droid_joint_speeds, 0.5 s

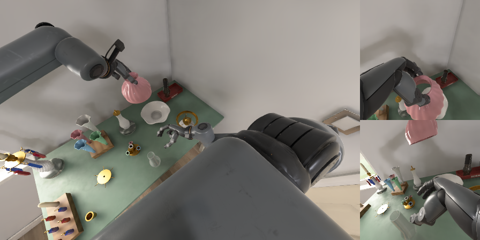R joints -27 61 -34 122 -46 -2 140, 360 -122 199, 9 79 -60, 99 -11 1, 55, tips 17 11 124, 27 82 125, 6 82 125, -13 40 66. L joints 84 40 -66 92 -119 59 -93, 580 -129 446, 2 -50 -86, -100 -2 -1, 54, tips 17 -9 124, 27 -80 125, 6 -78 125, -14 -43 56. Torso joints 832. Base. Camera 107 -42 773, 44 -32 -84, -59 -80 0

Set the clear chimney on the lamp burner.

[0.10, 0.14, -0.14, 0.06, 0.01, 0.03, 0.00, 0.42, 0.000, 0.000, 0.000, 0.000, 0.000, 0.000, 0.000, 0.000, 0.000, 0.000, 0.000, 0.000, 0.00, 0.00, 0.00, 0.00, 0.00, 0.00, 0.00, 0.60, 0.000, 0.000, 0.000, 0.000, 0.000, 0.000, 0.000, 0.000, 0.000, 0.000, 0.000, 0.000, 0.000, 0.000, 0.000, 0.000]
